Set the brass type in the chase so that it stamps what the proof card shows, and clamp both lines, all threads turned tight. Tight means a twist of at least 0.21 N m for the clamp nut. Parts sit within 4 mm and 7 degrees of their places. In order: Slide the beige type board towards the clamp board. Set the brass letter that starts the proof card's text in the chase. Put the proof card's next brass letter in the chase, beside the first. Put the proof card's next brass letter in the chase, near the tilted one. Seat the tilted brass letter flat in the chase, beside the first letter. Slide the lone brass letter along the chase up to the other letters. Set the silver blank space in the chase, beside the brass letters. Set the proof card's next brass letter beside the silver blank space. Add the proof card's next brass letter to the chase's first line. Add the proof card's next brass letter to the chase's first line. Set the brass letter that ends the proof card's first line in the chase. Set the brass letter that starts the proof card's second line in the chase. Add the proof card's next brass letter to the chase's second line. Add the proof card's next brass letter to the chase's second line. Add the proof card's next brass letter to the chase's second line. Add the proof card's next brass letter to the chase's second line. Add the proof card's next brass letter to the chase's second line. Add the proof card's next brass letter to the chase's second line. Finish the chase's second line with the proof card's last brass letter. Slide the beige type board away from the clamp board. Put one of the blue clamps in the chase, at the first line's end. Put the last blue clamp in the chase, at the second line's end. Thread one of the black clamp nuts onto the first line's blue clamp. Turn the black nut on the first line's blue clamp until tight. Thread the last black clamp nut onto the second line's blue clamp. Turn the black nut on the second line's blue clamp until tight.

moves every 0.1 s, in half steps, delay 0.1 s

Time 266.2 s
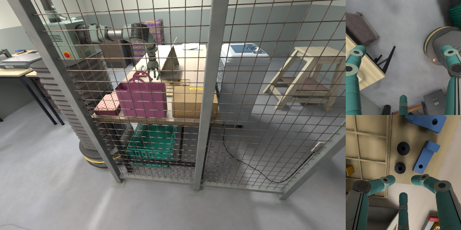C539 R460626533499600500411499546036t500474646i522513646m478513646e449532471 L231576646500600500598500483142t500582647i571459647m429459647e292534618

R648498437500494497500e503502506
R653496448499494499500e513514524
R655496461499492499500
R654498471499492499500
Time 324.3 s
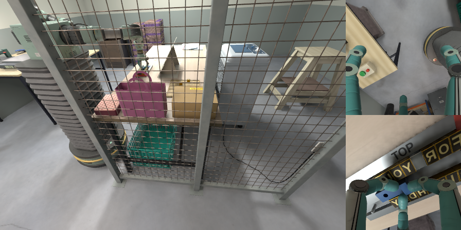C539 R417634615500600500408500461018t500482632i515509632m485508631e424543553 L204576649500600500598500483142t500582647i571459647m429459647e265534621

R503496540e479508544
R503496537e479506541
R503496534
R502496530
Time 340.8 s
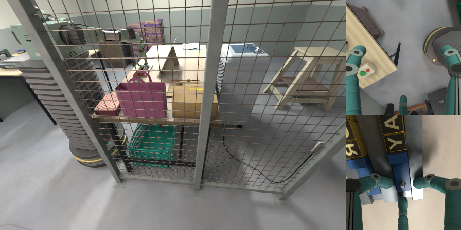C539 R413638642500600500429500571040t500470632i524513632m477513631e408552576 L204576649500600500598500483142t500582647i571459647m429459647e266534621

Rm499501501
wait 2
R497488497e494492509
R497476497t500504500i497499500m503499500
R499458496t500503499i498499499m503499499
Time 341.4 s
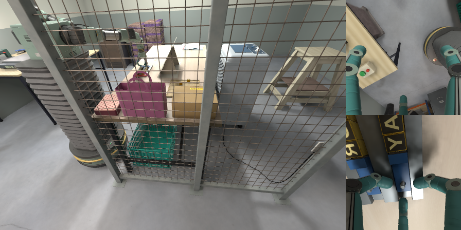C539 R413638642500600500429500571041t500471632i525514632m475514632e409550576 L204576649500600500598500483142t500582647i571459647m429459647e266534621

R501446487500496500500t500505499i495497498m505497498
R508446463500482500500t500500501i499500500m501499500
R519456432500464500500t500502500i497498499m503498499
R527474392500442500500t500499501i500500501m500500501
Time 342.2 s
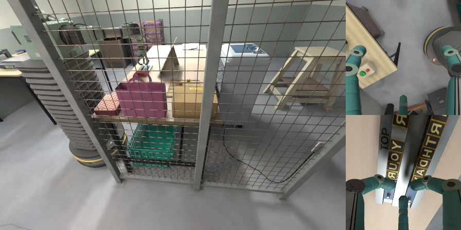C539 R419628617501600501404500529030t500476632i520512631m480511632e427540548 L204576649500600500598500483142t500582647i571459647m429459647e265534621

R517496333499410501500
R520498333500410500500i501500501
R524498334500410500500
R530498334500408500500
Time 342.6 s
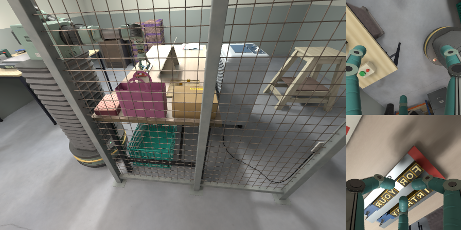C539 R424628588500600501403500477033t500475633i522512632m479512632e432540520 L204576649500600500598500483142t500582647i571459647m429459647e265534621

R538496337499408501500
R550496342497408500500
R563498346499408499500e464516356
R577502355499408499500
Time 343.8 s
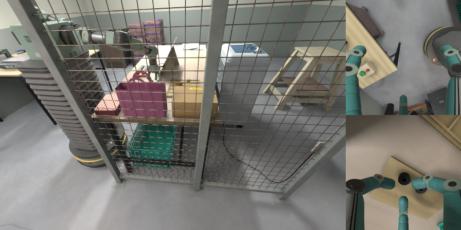C539 R456632532500600500493500400034t500475633i522512633m479512632e423542477 L204576649500600499598500483142t500582647i571459647m429459647e265534621

hold
hold
hold
hold
R497496500
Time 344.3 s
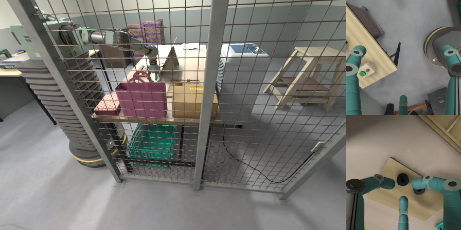C539 R456632532500600500494500400034t500475633i522512633m479512632e423542477 L204576649500600500598500483142t500582647i571459647m429459647e265534621

R497496503
hold
hold
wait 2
R499506496
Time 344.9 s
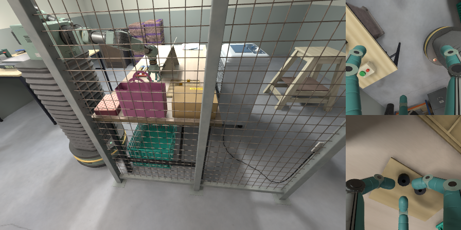C539 R456632532500600500494500400034t500475633i522512633m479512632e423542477 L204576649500600500598500483142t500582647i571459647m429459647e265534621

R499516496
R500524497
R499528499
R499526499
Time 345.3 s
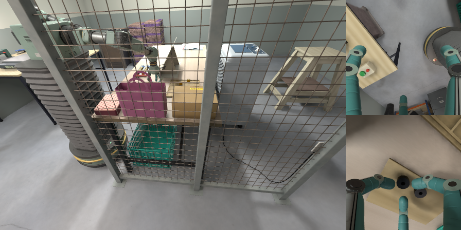C539 R456635532500600500494500400034t500475633i522512633m479512632e424542478 L204576649500600500598500483142t500582647i571459647m429459647e265534621

R499522499
R499514499
R499508499
hold
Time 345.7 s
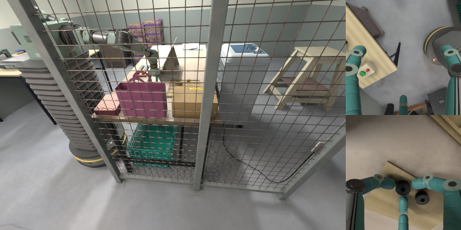C539 R456640532500600500494500400034t500475633i522512633m479512632e425543481 L204576649500600500598500483142t500582647i571459647m429459647e265534621

hold
hold
Rt500505500i496498500m503498501
Ri495498500m504498501
Rt500505499i495498500m504497500
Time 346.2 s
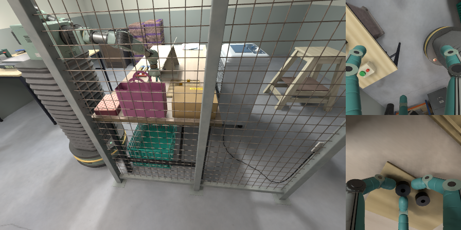C539 R456640532500600500494500400028t500479633i519511633m481511633e425543481 L204576649500600500598500483142t500582647i571459647m429459647e265534621

Rt500504500i495497500m505497500
Rt500499499i498499499m501499499
Rt500501498i497498497m504498497
Rt500504497i494496495m507496495
Rt500506496i492495494m509495494
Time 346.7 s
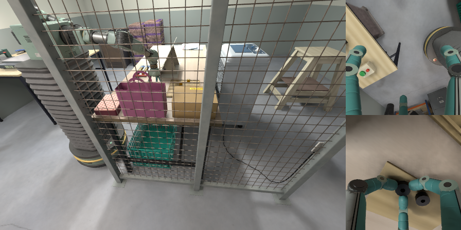C539 R456640532500600500494500400024t500479633i517510633m483510633e425543481 L204576649500600500598500483142t500582647i571459647m429459647e265534621

hold
Ri493496496
hold
hold
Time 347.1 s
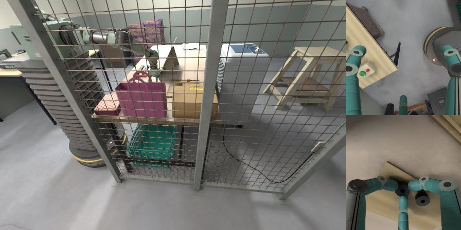C539 R456640532500600500494500400022t500480631i516509631m484510632e425543481 L204576649500600500598500483142t500582647i571459647m429459647e265534621

R497484500m508495495
R497470500
R496446499500498500500e491494480
R490430502500494500500e490488476
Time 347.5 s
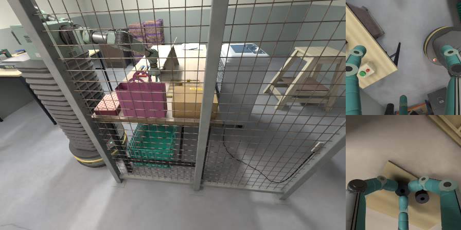C539 R456638532500600500494500400022t500480631i516509631m484509632e425543480 L204576649500600500598500483142t500582647i571459647m429459647e265534621

R468430516500480500500e491488480
R443444533500462500500e499488496
R413466561500440500500e509490517
R395482585500422500500e522490546
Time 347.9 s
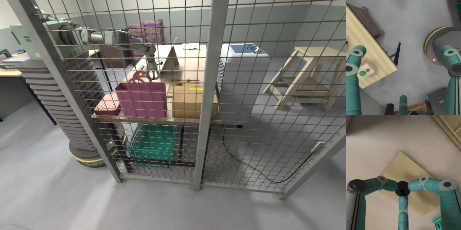C539 R449627537501600500512500401022t500480631i516509631m484509632e423540476 L204576649500600500598500483142t500582647i571459647m429459647e265534621

R393494608499412501500e534496577
R402496625499408501500
R423498637500408503500
R441496647501408501500
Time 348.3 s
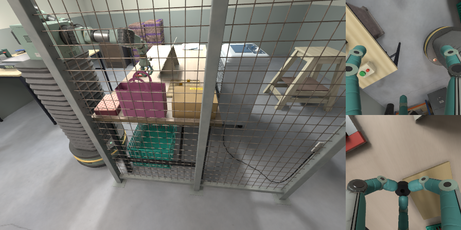C539 R432626557500600500561500420022t500480631i516509631m484509632e429540492 L204576649500600500598500483142t500582647i571459647m429459647e265534621

R463496653501408501500
R478496657500406500500
R493496660500406500500e507506663
R501496660501406501500e494502664
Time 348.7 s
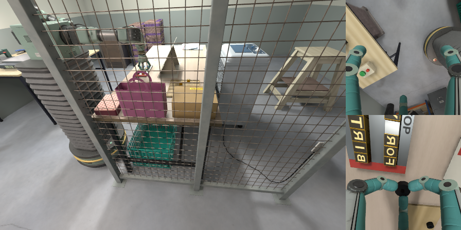C539 R427627583500600499593500464022t500480631i516509631m484509632e432542518 L204576649500600500598500483142t500582647i571459647m429459647e265534621

R507494660503408500500
R511496658503408500500t500505498m507494495
R508498658501406499500
R504504657501406499500
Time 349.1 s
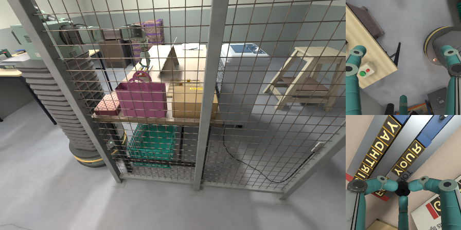C539 R428627610499600499599501517022t500480632i516509631m483509632e428542544 L204576649500600500598500483142t500582647i571459647m429459647e265534621

R494514650501412499500
R489522635503420500500
R486520598503440500500
R488514561501462499500
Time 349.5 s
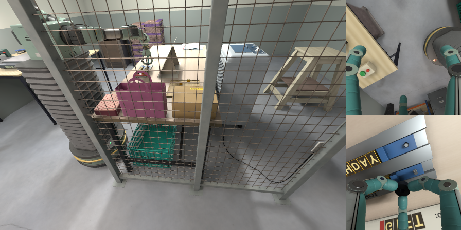C539 R427630634499600499580501560022t500480632i516509631m483509632e415546569 L204576649500600500598500483142t500582647i571459647m429459647e265534621

R492506526501482499500
hold
hold
R499496499501500499500
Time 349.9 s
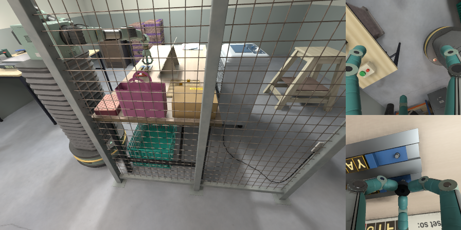C539 R426631638499600500575501566022t500480632i516509631m483509632e412548572 L204576649500600500598500483142t500582647i571459647m429459647e266534621

hold
hold
R497498497
R500502497t500506497i494496498
R503506497
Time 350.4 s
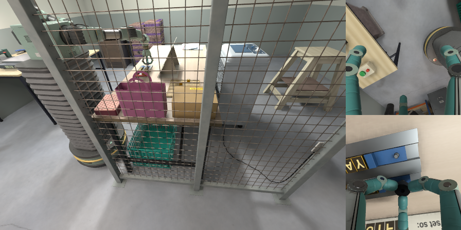C539 R427632638500600500575500566022t500480632i516509631m483509632e412548573 L204576649500600500598500483142t500582647i571459647m429459647e265534621

R501508499
R499508499
R497508497
R497508497
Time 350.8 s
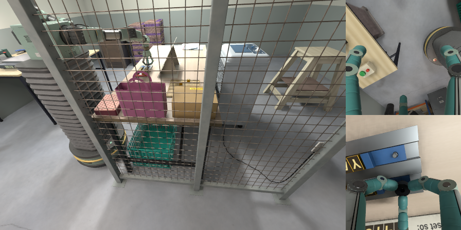C539 R427634638500600500575500566022t500480632i516509632m483509632e412549573 L204576649500600500598500483142t500582647i571459647m429459647e265534621

R497508497
R497508497
R497496497
hold
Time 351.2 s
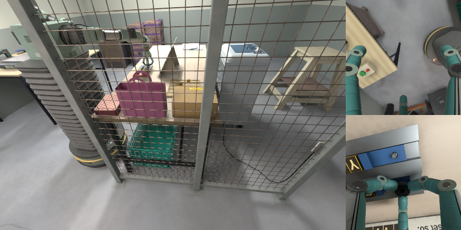C539 R427635638500600500575500566022t500480632i516509632m483509632e411551574 L204576648500600500598500483142t500582647i571459647m429459647e266534621

hold
hold
Ri494496496
hold
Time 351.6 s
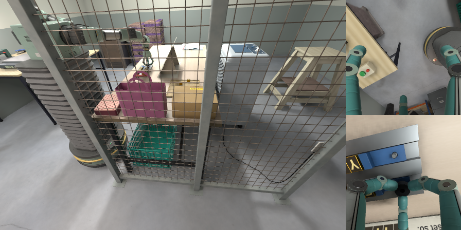C539 R427634638500600500575500566022t500480632i516509632m483509632e411550574 L204576649500600500598500483142t500582647i571459647m429459647e266534621

hold
R496498496
R493498496
R493500496
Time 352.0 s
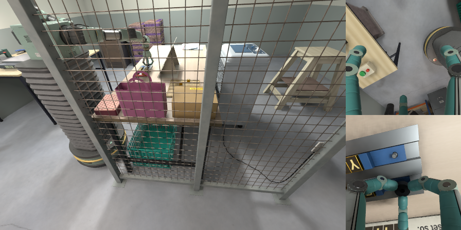C539 R427635638500600500575500566022t500480632i516508632m483509632e411550573 L204576649500600500598500483142t500582647i571459647m429459647e266534621

R496502496
R497502497
R497504497
hold
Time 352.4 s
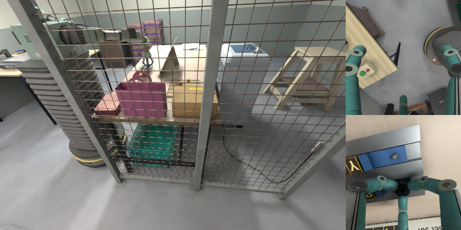C539 R427636638500600500575500566022t500480632i516508632m483509632e411551573 L204576649500600500598500483142t500582647i571459647m429459647e266534621

R497500497
hold
hold
R497498497501548499500t500506496i493495495m509494494
R497498497501596499500t500507496i492495495
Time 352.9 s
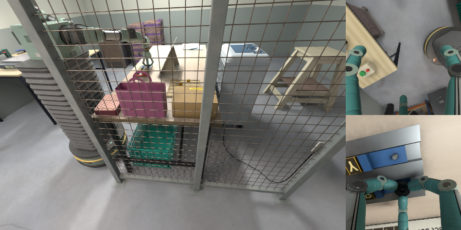C539 R427636638500600500575500566022t500480632i516508632m483509632e411551573 L204576649500600500598500483142t500582647i571459647m429459647e265534621

R496498496501634499500
R496496496500646500500m509493494
R496496496500648500500
R496496496500650500500
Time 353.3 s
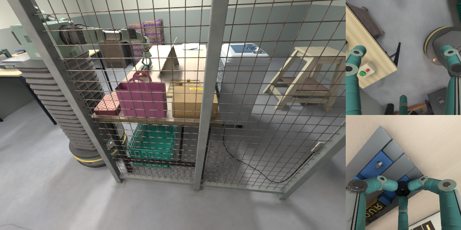C539 R427636638500600500600500498022t500480632i516508632m483509632e411552573 L204576649500600500598500483142t500582647i571459647m429459647e266534621

R496496496500650500500
R494496497500650500500
R494496497500650500500
R494496497500650500500
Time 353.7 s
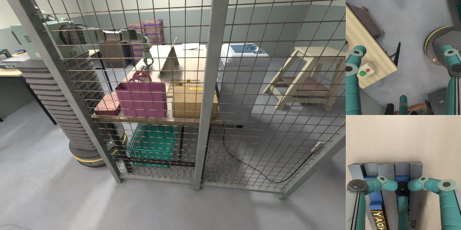C539 R427636637500600500563500422022t500480632i516508632m483509632e412552572 L204576649500600500598500483142t500582647i571459647m429459647e265534621

R496496499500650500500
R496496499499648499500
R496494499499648499500
R496494499499650499500
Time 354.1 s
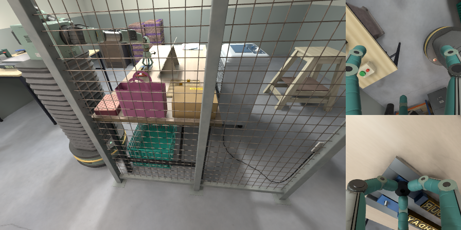C539 R427636637500600499481499402022t500480632i516508632m484509632e412553572 L204576649500600500598500483142t500582647i571459647m429459647e265534621

R497494500501650499500
R497494500501650499500
R497494500501650499500
R497494500500650500500
